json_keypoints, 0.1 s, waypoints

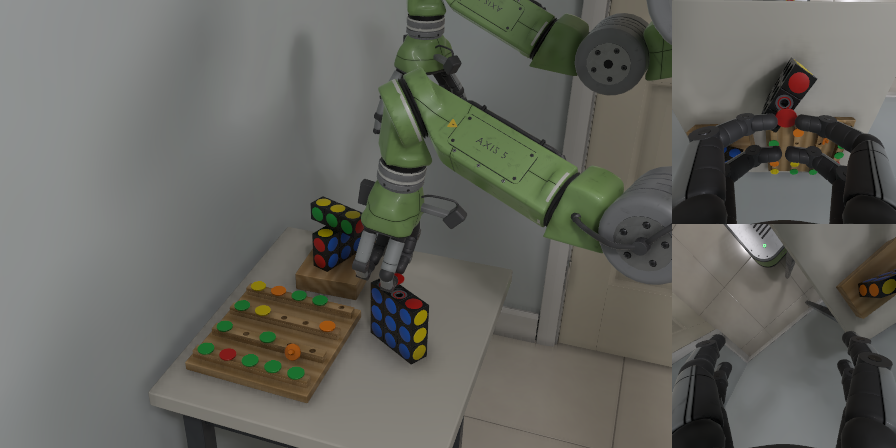R 460 -260 967, 0 0 -100, 65 76 0, 126, tips 18 -74 147, 18 74 147, -18 74 147, -18 -74 147. L 418 92 894, 14 0 -99, 4 100 0, 17, tips 19 18 131, 18 -15 131, -18 -9 128, -18 9 128. Base. Camera 156 949 1518, 31 -80 -52, -94 -35 -2
{"right": {"points": [459.7, -260.2, 1086.5, 412.1, -315.4, 966.4, 507.7, -204.9, 966.6], "thumb": [18.4, -73.8, 146.7], "index": [18.4, 73.7, 146.7], "middle": [-18.4, 73.7, 146.7], "ring": [-18.4, -73.7, 146.7]}, "left": {"points": [401.0, 92.2, 1012.4, 418.7, 110.3, 893.7, 417.2, 73.8, 893.6], "thumb": [18.5, 18.0, 130.8], "index": [18.4, -14.5, 131.1], "middle": [-18.4, -9.5, 127.6], "ring": [-18.4, 9.3, 127.6]}, "base": [0.0, 0.0, 0.000]}

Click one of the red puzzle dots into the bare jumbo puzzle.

{"right": {"points": [460.2, -259.7, 1086.4, 412.6, -314.9, 966.3, 508.2, -204.4, 966.5], "middle": [-18.4, 73.6, 146.7]}, "left": {"points": [399.5, 90.5, 1006.4, 416.3, 101.1, 887.6, 415.4, 78.9, 887.5], "thumb": [18.5, 13.5, 128.5], "index": [18.4, -7.6, 128.0], "middle": [-18.4, -9.2, 127.4], "ring": [-18.4, 9.1, 127.5]}, "base": [-0.1, -0.2, 0.000]}
